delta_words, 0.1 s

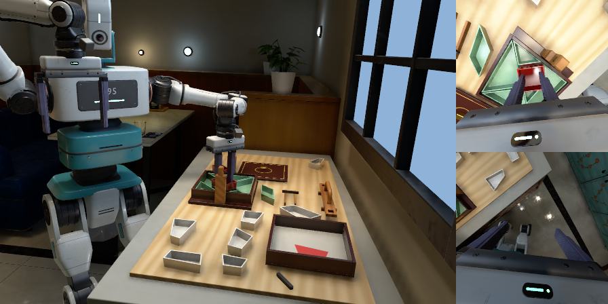R -373 196 886, 0 100 0, -78 0 -62, 128. L 3 447 1178, 0 100 0, -81 0 -58, 38. Base. Camera 519, 1 27 96, 100 -4 0

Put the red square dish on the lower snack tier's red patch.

L right 1 down 12 near 1 tipaway 0 open 10 B500500500
